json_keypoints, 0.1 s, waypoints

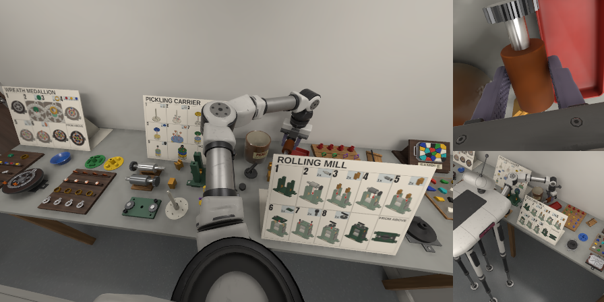R 802 -202 971, 0 0 -100, -34 -94 0, 43. Base. Head 9 46. Camera 251 12 1458, 69 10 -72, 15 -99 0
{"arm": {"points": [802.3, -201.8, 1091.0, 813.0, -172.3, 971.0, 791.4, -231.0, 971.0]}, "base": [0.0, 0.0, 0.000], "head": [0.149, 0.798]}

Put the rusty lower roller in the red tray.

{"arm": {"points": [801.3, -202.1, 1095.8, 810.4, -177.3, 975.8, 792.2, -226.7, 975.8]}, "base": [0.0, 0.4, 0.000], "head": [0.147, 0.798]}
